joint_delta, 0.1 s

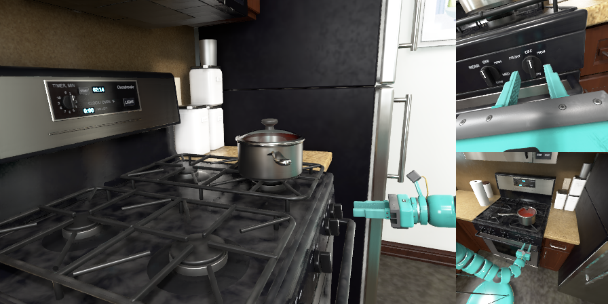R joints 94 -7 -6 20 70 -29 -119, 451 -349 857, 99 -1 -12, -1 -100 0, 42. Torso joints 879. Camera 445 472 1190, 41 -88 -22, -91 -42 -3

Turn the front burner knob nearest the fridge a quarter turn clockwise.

R497502503497499501491500
